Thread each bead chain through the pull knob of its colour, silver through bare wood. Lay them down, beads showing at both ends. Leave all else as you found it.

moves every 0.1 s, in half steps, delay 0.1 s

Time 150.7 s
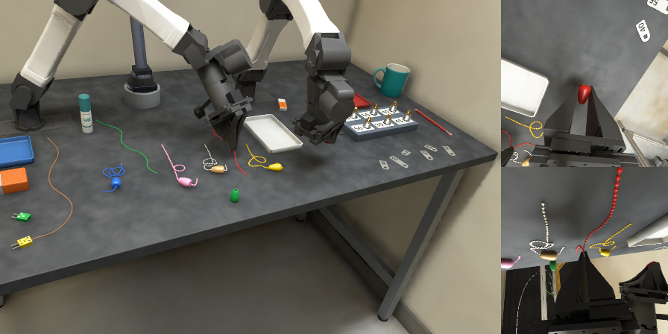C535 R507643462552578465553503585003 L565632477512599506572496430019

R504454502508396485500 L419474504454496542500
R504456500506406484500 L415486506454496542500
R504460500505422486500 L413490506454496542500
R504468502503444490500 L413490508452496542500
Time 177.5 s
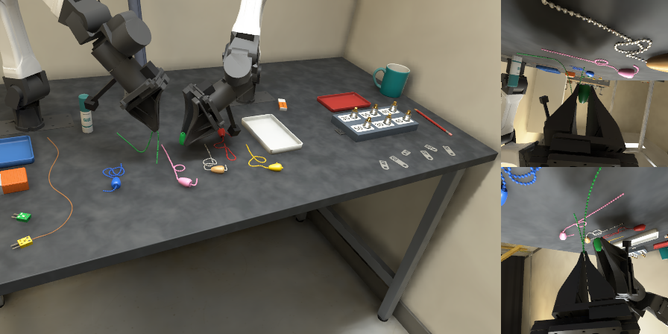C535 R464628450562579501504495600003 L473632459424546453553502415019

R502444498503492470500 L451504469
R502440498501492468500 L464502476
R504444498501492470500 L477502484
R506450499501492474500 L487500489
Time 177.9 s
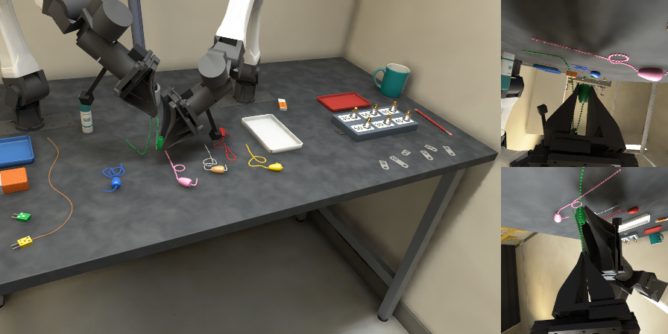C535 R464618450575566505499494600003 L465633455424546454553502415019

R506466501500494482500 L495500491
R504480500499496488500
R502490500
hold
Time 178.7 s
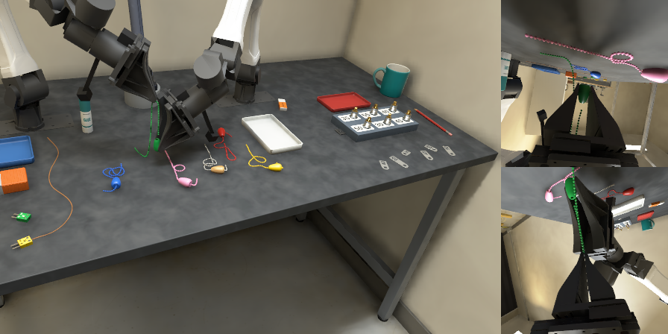C535 R464612450581558507496493600003 L463633454424546454553502415019

hold
hold
hold
L498494496498498502500
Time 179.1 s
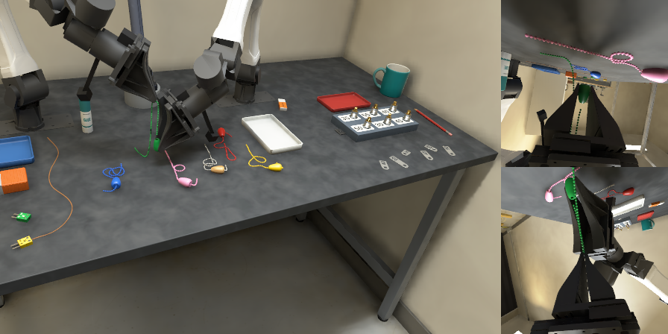C535 R464612450581558507496493600003 L463633454424546454553502415019

L496492498
L498490498498500502500
L500490498
L498490500498502502500
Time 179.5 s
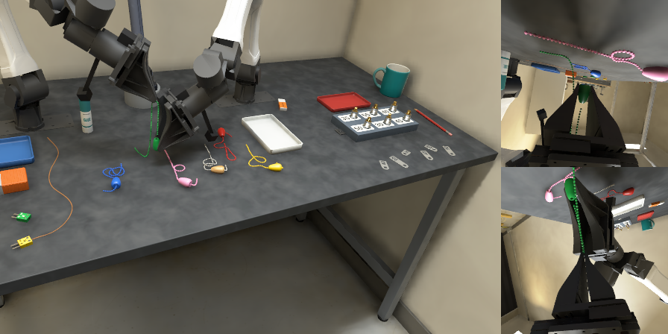C535 R464612450581558507496493600003 L463632454424545453553502415019

hold
hold
hold
hold
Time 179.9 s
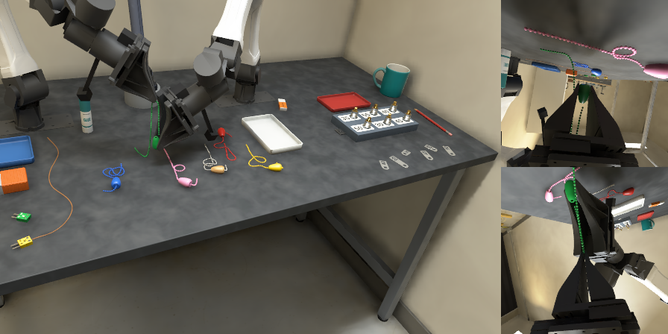C535 R464612450581558507496493600003 L463632454423544454553502415019

hold
L502498500500500500500
L504498500500498498500
L504498502
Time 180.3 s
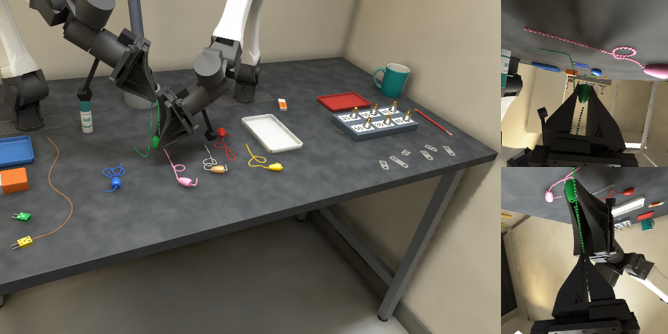C535 R464612450581558507496493600003 L463632454423544453553502415019

L508498503500498498500
L506500503500498498500
L504502502
hold
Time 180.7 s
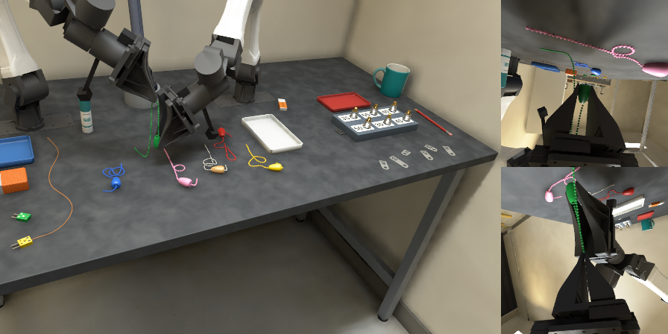C535 R464612450581558507496493600003 L464631454424545453554502416019

hold
hold
hold
L502498500
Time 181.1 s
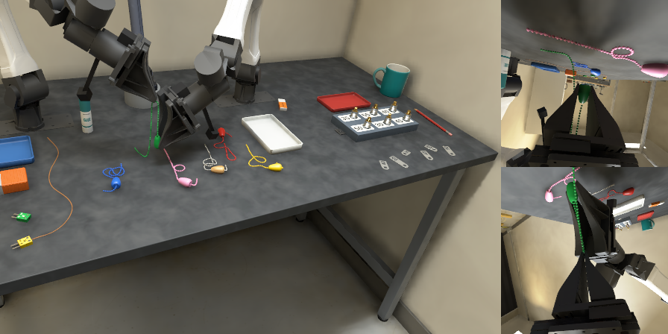C535 R464612450581558507496493600003 L464632454424545453554502416019

L502496498
L502488500498498500500
R502498500 L502480500494498499500
R502508498 L504482498
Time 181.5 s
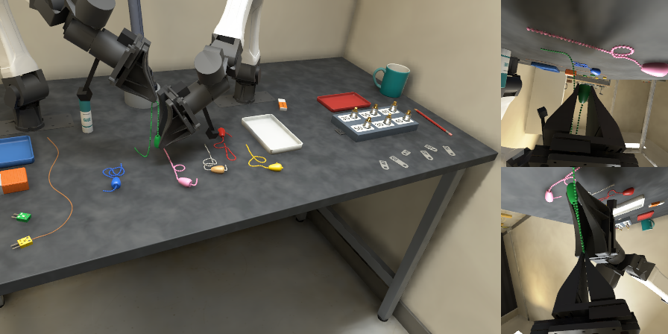C535 R464612450581558507496493600003 L464630454424545452554501416019

R501520494 L504490496
R501536492 L505494494
R501548490 L505494490
R501556488 L505496488
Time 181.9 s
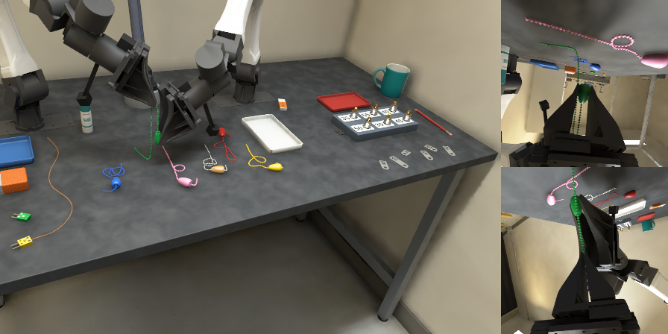C535 R464617449581558507496493600003 L465628453425544451555500416019

R501558486 L503498488
R503546490 L501500490
R503530494 L501500494
R502514496 L500502498
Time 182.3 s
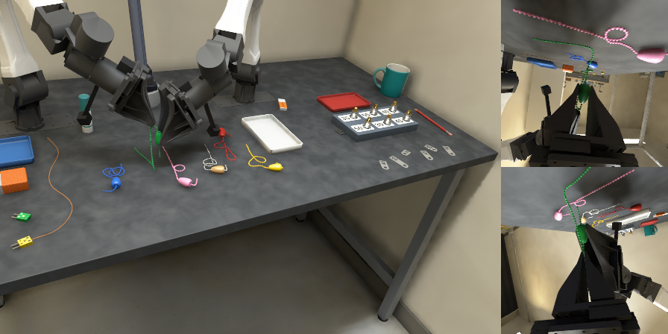C535 R464626447581558507496493600003 L465628451425544450555499416019

hold
hold
R502500500
hold
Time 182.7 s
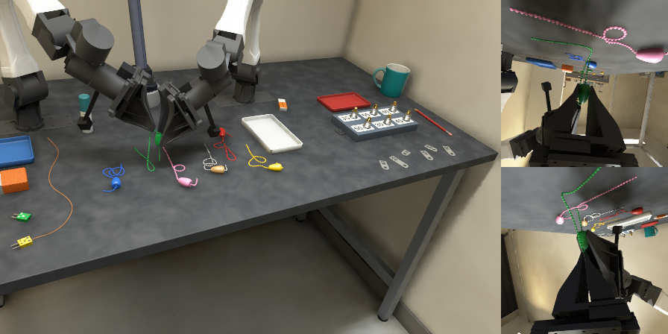C535 R464628446581558507496493600003 L465628451425544450555499417019

hold
hold
hold
hold
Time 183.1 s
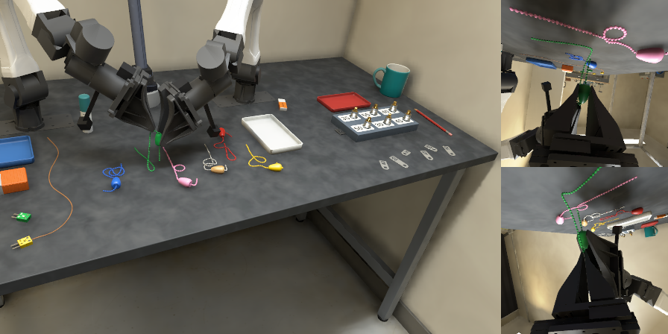C535 R464628447581558507496493600003 L465628451425544450555499417019

hold
hold
hold
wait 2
R502500500500498498507
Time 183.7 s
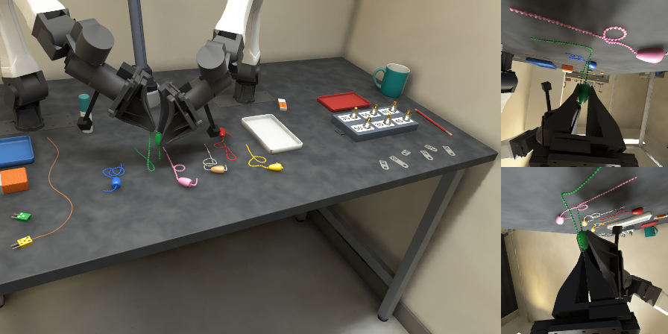C535 R464628447581558507496493600003 L465628451425544450555499417019

R502498498
R500496498500500500500
R484490496500510502500
R461486492499522506500 L500502500500502498500
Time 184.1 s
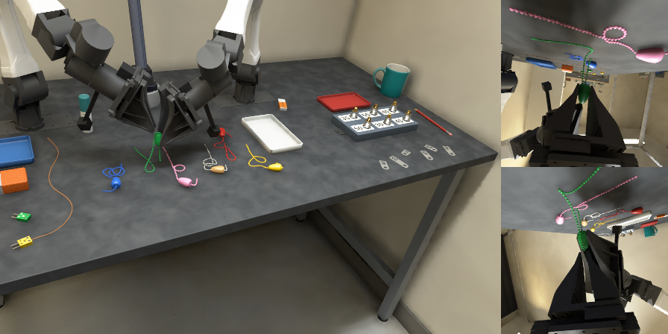C535 R464627446582558506497493600010 L465628451425544450555499417019

R433486465503540512500 L500504500501508486500
R414492433506556519513 L500508498501516470500
R417508400508568523500 L502516496501526444500
R432522375508574523520 L502524498502536422500
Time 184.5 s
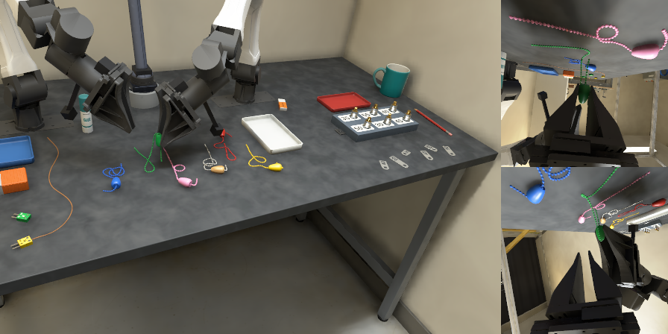C535 R451625435574565482530493595023 L465629450430557457546490412019

R445534358508576523500 L504528500503544406500
R452538353508574523511 L506532503502550398500
R461532362506566521500 L504538504502552394500
R469526380502556518505 L502542504502552394500
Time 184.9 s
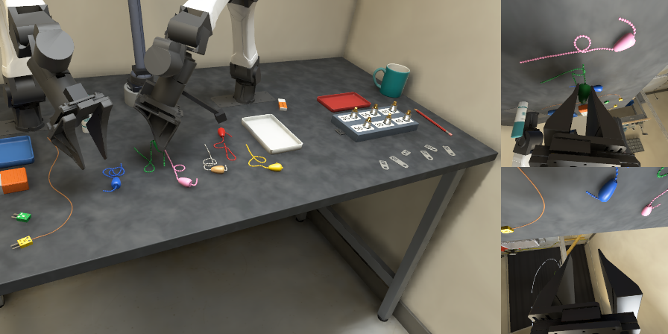C535 R440632407545577455574497567050 L465636450475593475499473404019

R480518414501538512500 L502540498504550396500
R487512447501524506500 L507536491504548402500
R495504473500512502500 L510528481502544416500
R499502488 L511520471503534432500
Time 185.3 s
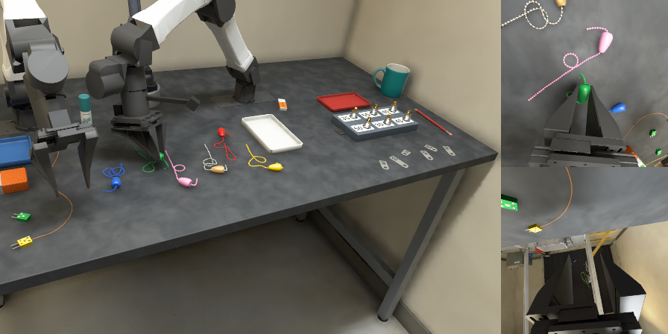C535 R438634398534579449582500557050 L466642449520595476462485409019

L509518465500522456500
L506518460501512474500
L503516464
L503514470
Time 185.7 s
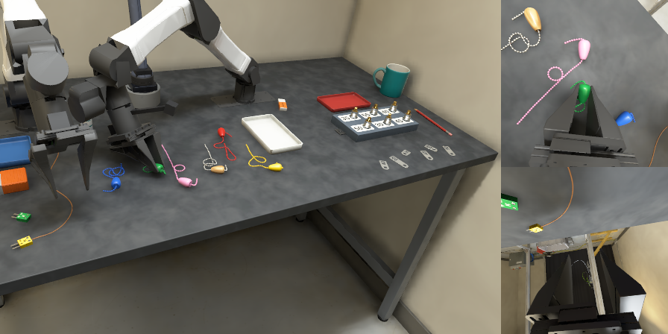C535 R438634398534579449583500556050 L467645441537589473451495413019

L504510478500502498500
L503506486
L503502492
hold
